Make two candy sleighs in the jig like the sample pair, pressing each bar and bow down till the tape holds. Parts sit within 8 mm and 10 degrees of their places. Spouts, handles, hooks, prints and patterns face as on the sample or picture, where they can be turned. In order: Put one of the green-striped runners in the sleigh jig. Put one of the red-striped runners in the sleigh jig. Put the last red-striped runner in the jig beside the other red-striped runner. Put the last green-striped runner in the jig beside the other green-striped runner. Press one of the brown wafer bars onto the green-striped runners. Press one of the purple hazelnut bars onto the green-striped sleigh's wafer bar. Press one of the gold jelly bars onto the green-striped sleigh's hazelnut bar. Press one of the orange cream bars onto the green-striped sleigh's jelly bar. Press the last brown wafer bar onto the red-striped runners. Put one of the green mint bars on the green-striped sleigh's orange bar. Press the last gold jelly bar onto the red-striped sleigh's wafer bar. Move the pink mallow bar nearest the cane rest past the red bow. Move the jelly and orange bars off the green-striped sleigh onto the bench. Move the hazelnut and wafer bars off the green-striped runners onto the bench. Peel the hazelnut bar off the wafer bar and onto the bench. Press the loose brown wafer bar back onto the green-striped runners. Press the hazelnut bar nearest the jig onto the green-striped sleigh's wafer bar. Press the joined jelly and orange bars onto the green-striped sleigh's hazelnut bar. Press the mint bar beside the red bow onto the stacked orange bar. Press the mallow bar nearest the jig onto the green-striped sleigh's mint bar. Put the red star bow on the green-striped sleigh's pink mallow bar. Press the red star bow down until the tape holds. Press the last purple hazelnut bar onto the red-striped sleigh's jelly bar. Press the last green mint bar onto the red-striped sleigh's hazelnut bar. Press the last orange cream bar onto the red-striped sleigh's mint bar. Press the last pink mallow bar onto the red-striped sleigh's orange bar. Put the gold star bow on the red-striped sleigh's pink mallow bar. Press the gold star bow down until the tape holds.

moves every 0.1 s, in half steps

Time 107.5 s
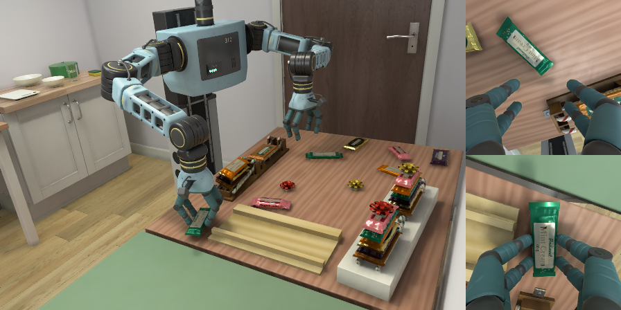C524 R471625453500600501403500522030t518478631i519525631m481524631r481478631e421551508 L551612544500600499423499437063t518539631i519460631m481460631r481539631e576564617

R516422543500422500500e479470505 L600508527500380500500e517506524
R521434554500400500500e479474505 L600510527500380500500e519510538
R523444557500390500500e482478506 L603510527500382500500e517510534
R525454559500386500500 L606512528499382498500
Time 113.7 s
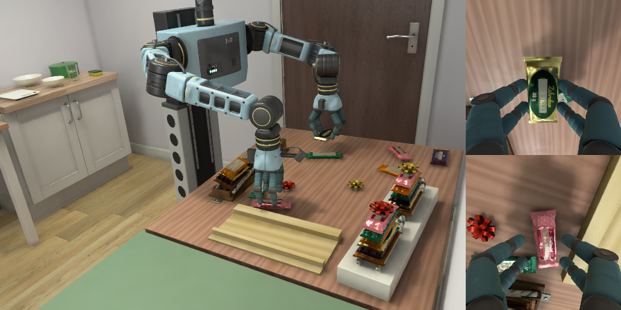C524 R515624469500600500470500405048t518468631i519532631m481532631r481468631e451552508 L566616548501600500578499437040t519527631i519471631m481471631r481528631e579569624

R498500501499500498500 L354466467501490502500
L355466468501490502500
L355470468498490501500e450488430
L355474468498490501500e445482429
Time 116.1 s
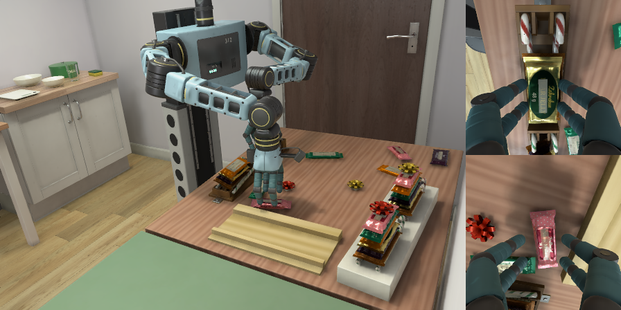C524 R515624469500600500470500405048t518468631i519532631m481532631r481468631e451552508 L516619537500600500584500446040t519527631i519471631m481472631r481528631e558570601

R502536496500482500500 L501502502t500498499i500504499m500503499r500497499
R502536496500482500500i500495500r500505500 Lt500501500i500499500m500499500r500501500
R502522499t500505500i500495500m500496500r500505500 L501500502t500503500i500497500m500497500r500503500
Rt500505500i500495500m500496500r500505500 L500494503t500505500i500495500m500495500r500505500
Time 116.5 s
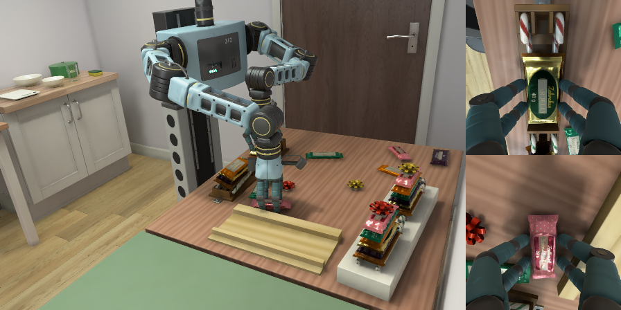C524 R515629468500600500478500402037t518474631i519527631m481527631r481474631e453555509 L516619537500600500584500446044t519529631i519469631m481469631r481530631e558570601

Ri500495500m500496500r500505500 L502484506t500507500i500495500m500495500r500506500
Rt500504500i500495500m500496500r500505500 L512466514t500505500i500497500
Rt500499500i500495500m500501500r500502500 L526446526t500502500m500498500
Rt500502500i500495499m500496500r500505499 L553434553r500501500
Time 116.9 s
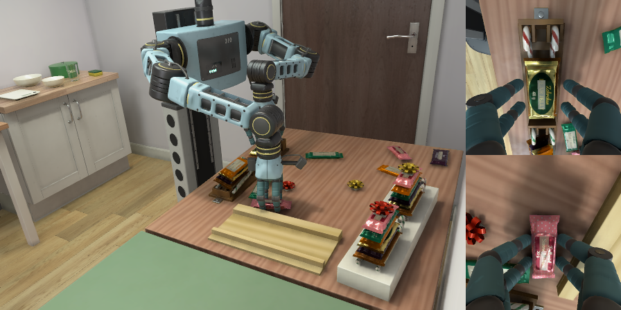C524 R515629468500600500479500402033t518476631i519526632m481525631r481476631e453555509 L519613539500600499584500446053t518535631i519465631m481465631r481534631e560569602

Rt500506498i500490497m500491498r500510497 L578430579e584458563
Rt500510497i500486496m500486496r500514496 L598430597e601438587
L607430605e597440602
R498496504t500508498 L607432608e587434612
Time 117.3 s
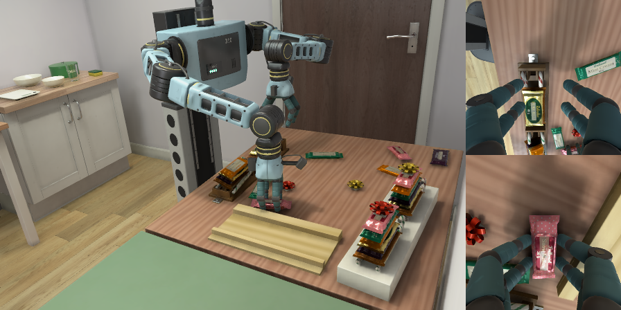C524 R516629468500600500479500402030t518478630i519525631m481524631r481477631e453555509 L535602554500600498584499446053t518534631i519465631m481465631r481534631e575561615

R498488504500498500500t500507498 L607434608e573444620
R496462505500496500500 L608438610
R494436509500490500500 L607442608
R480412527500468500500 L593460596
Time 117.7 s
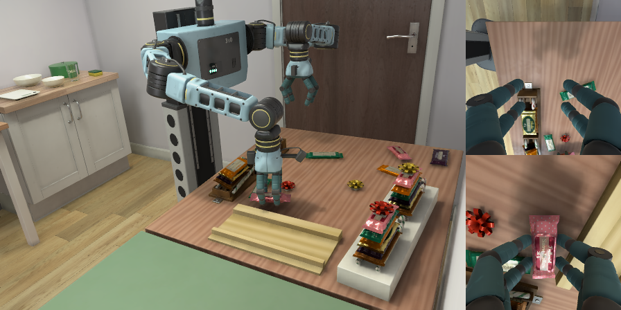C524 R515624468500600500481500402030t518478630i519524631m481524631r481477631e451552508 L551593569500600498584499446053t518534631i519465631m481465631r481534631e587553636

R464402546500442500500 L575478577
R448404562500420500500e416450489 L544492547
R439414570500408500500e412456494
R436424575501404502500e414466500 L506498508
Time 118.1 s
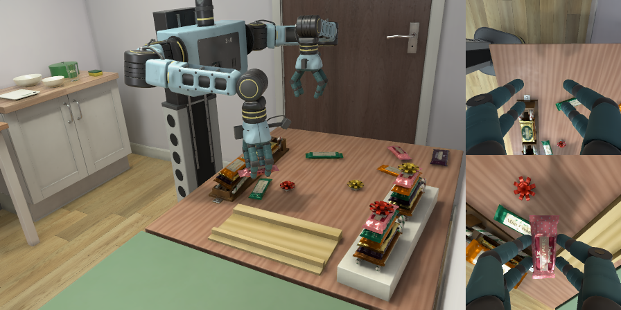C524 R507607478501600499526499403030t518478630i519524631m481524631r481477631e438544507 L560590579500600499584500446053t518534631i519465631m481465631r481534631e589552648

R434434579501402502500e415476504
R428442585501404502500e415484509
R428454588501408502500
R437484577502422503500
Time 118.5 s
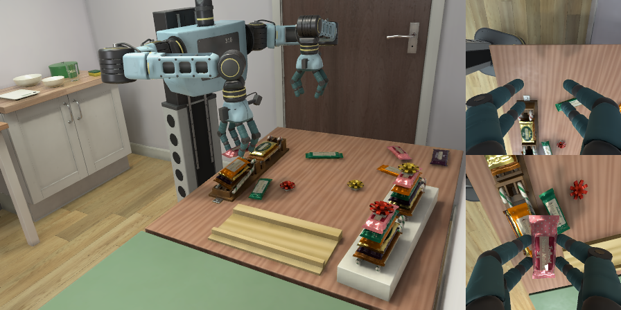C524 R496598492501600499572498431030t518478630i519524631m481524631r481477631e422541508 L561590579500600499584500446053t518534631i519465631m481465631r481534631e589552648

R453510558502442503500
R473518534502466503500
R487514516
R495504506503494500500
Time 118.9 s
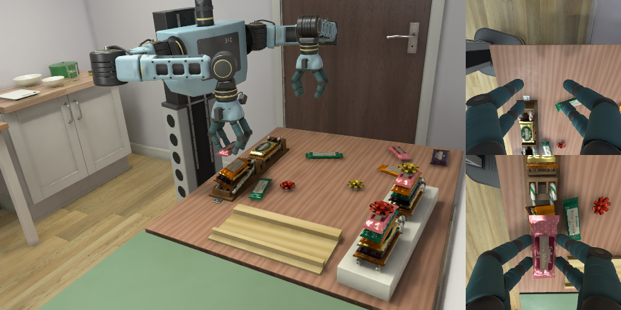C524 R492601498500600499585500447030t518478630i519524631m481524631r481477631e416542509 L561590578500600500584500446053t519534631i519465631m481465631r481534631e589552648

R498500504
hold
hold
R498514501
R497526500
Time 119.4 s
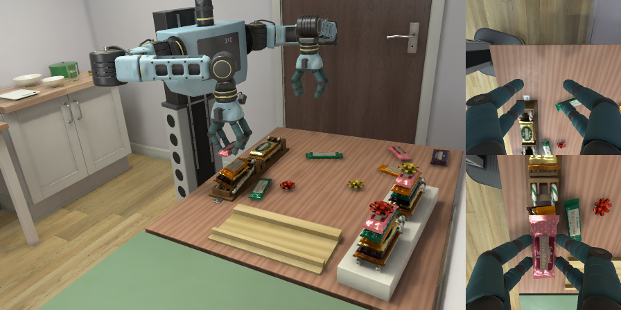C524 R492601498500600500585500447030t518478630i519524631m481524631r481477631e416543509 L561590579500600499584500446053t518534631i519465631m481465631r481534631e589552648

R497530500
R497524500
R498518501
R498514501497498500500
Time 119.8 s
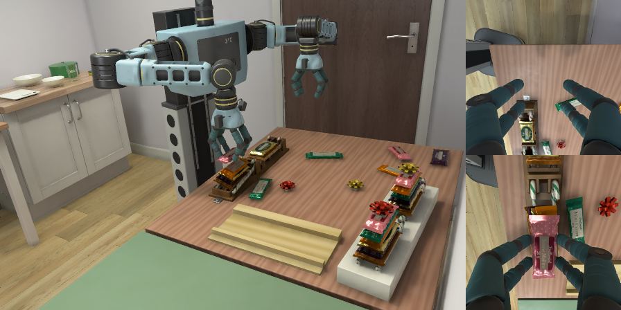C524 R491606497500600500585500447030t518478630i519524631m481524631r481477631e416544509 L561590579500600499584500446053t519534631i519465631m481465631r481534631e589552648

hold
hold
R500500503500500500500
hold
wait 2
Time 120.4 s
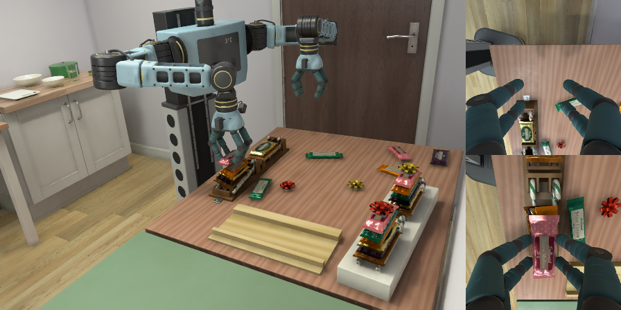C524 R491607497500600500585500448030t518478630i519524631m481524631r481477631e416544509 L561590579500600499584500446053t518534631i519465631m481465631r481534631e589552648

R498502501
R498504501
R498506501
hold
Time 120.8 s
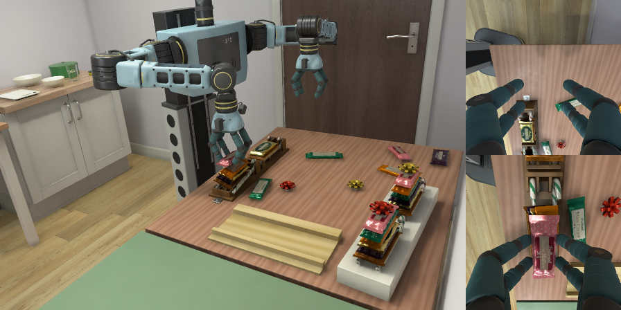C524 R491608497500600500585500448030t518478630i519524631m481524631r481477631e416544509 L561590579500600499584500446053t518534631i519465631m481465631r481534631e589552648

R500500503
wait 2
R500502503
R498506501
hold
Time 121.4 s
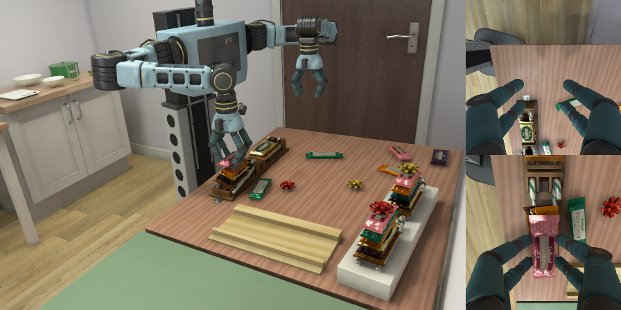C524 R491608497500600500585500448030t518478630i519524631m481524631r481477631e416545509 L561590579500600499584500446053t518534631i519465631m481465631r481534631e589552648

hold
R500500503
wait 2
R500502503
R500504503
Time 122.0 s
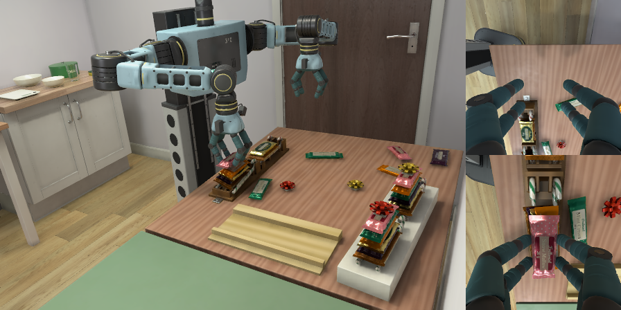C524 R491609497500600500585500448030t518478630i519524631m481524631r481477631e416545509 L561590579500600499584500446053t518534631i519465631m481465631r481534631e589552648

R498504501
hold
hold
R498496501
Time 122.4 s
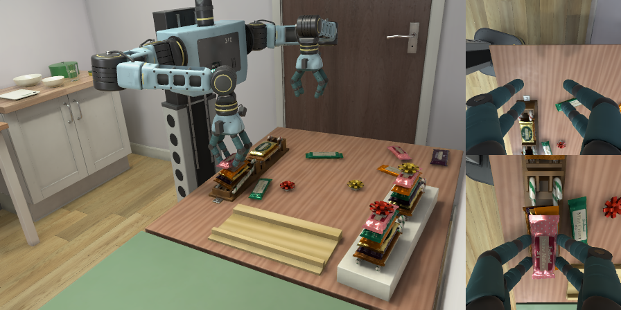C524 R491609497500600500585500448030t518478630i519524631m481524631r481477631e416545509 L561590579500600499584500446053t518534631i519465631m481465631r481534631e589552648

R501490502
R513476505
R533464511
R571468521
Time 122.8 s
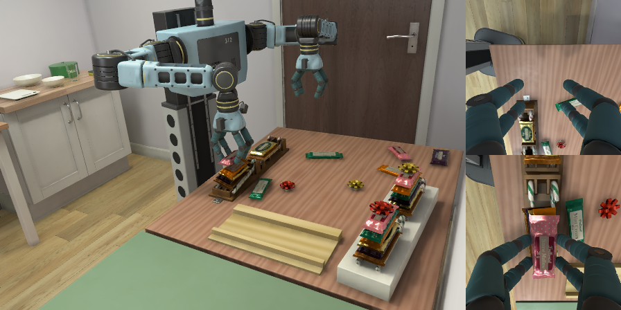C524 R493607498500600500585500448030t518478630i519524631m481524631r481477631e418544509 L560590578500600500584500446053t518534631i519465631m481465631r481534631e589552648

R605482531e606482486 L500500503
R633494538e629480492
R642502541
R643506543
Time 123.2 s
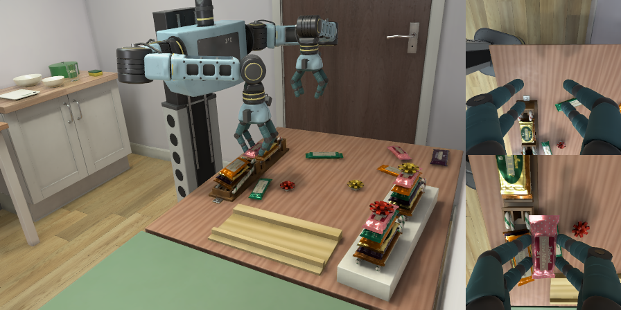C524 R509605502499600500585501448030t518478630i519524631m481524631r481477631e437541507 L561590578500600500584500446053t518534631i519465631m481465631r481534631e589552648

R638512542
R616518535
R589520528
R552516517
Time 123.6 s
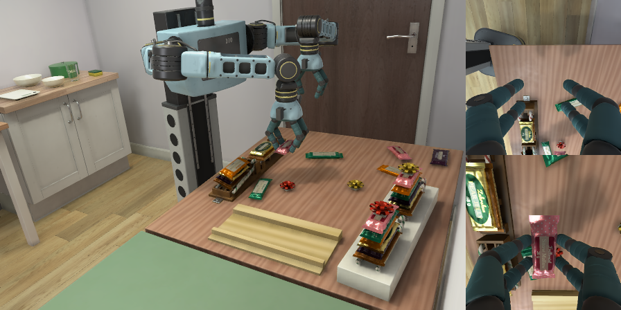C524 R533607508499600500585501448030t518478630i519524631m481524631r481477631e457543510 L561590579500600499584500446053t518534631i519465631m481465631r481534631e589552648

hold
R507502503
hold
hold
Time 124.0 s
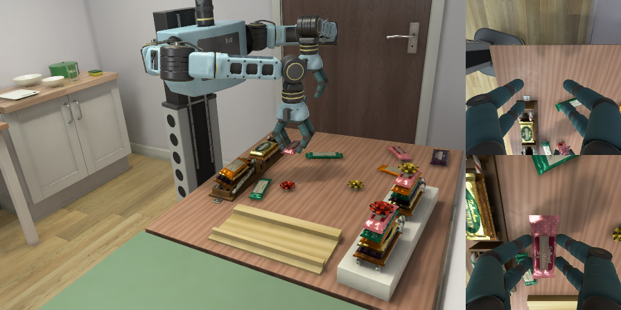C524 R536608509500600500585500448030t518478630i519524631m481524631r481477631e460543512 L561590579500600499584500446053t518534631i519465631m481465631r481534631e589552648

hold
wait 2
R494498499
hold
hold
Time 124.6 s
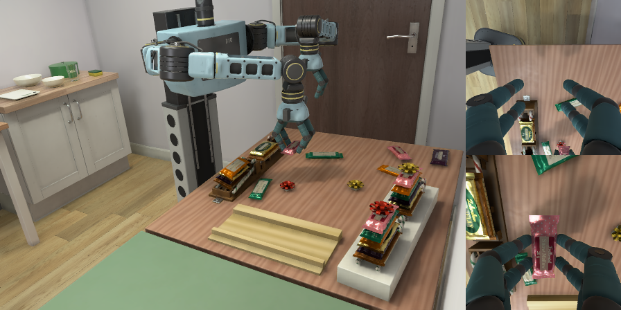C524 R536608509500600500585500448030t518478630i519524631m481524631r481477631e460543511 L561590579500600499584500446053t518534631i519465631m481465631r481534631e589552648

hold
hold
R507524510
R514552520
R519576526
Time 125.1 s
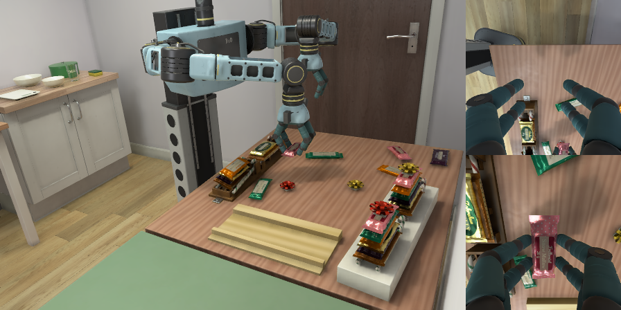C524 R537612510500600500585500448030t518478630i519524631m481524631r481477631e461545512 L560590579500600499584500446053t518534631i519465631m481465631r481534631e589552648

R517584524
R511578519
R506566513
R500546507
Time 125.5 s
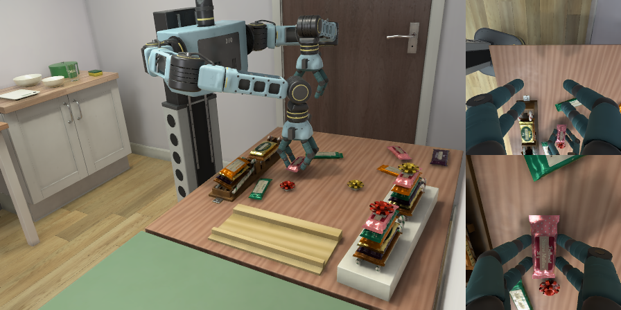C524 R540624513500600500585500448030t518478630i519524631m481524631r481477631e465551514 L561590579500600499584500446053t518534631i519465631m481465631r481534631e589552648

R500530503
hold
R498506501
hold
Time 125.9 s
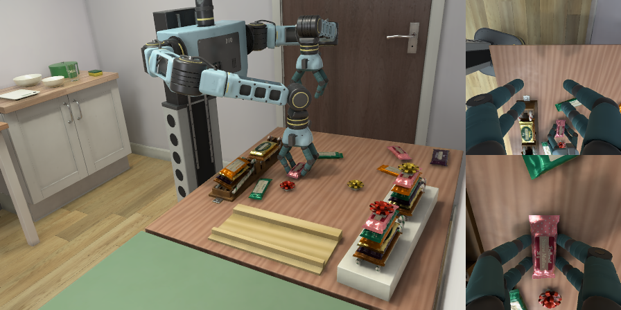C524 R540629513500600500585500448030t518478630i519524631m481524631r481477631e466553514 L561590579500600499584500446053t518534631i519465631m481465631r481534631e589552648

hold
R498498501t500505499i500490497m500490497r500509497
Rt500502499i500497499m500497499r500503499
R498496501t500499500i500501500m500501500r500499500
R498494501t500497500i500503500m500503500r500497500
R498490501t500495500i500505500m500505500r500495500
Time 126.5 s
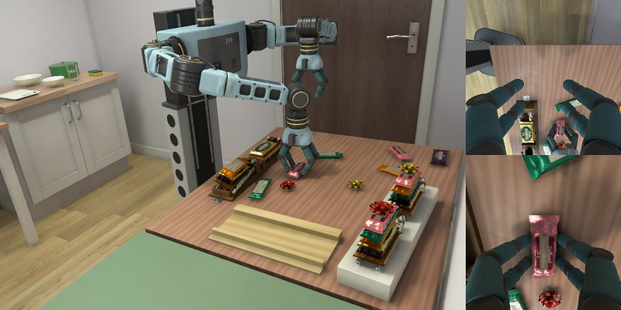C524 R540629513500600500585500448035t518476631i519527631m481526631r481475631e466553514 L561590579500600499584500446053t518534631i519465631m481465631r481534631e589552648

R497484500t500482500i500517500m500517500r500482500
R497462500t500485500i500514500m500514500r500485500
R493438497501500502500i500510500
R474412491503498505500m500504500
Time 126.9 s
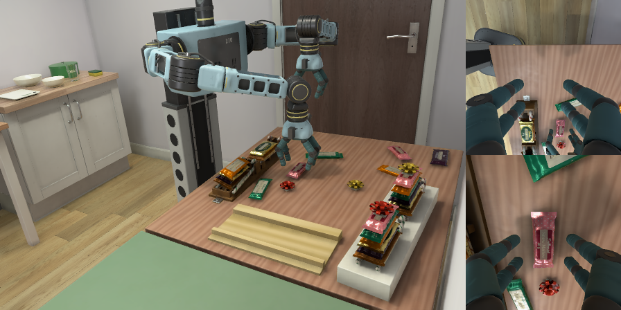C524 R540622513500600500585500448063t518461631i519540631m481539631r481461631e465551513 L561590579500600499584500446053t518534631i519465631m481465631r481534631e589552648

R448402483506498513500
R416414469508496519500e447456481
R391440457511496522500e438468478
R375468452512494523500e425480477
